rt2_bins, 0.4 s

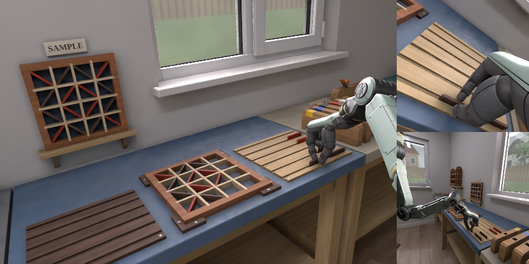R 288 -479 25, 6 -3 -100, 70 -71 6, 0, tips 20 42 149, 22 69 150, 8 52 90, -13 48 80. Base. Camera 319 378 449, 36 -86 -37, -93 -36 -9

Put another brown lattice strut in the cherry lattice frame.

0 128 128 130 128 128 128 255 128 130 128 128 124 127 128 128 128 128 128 128 128 128 128
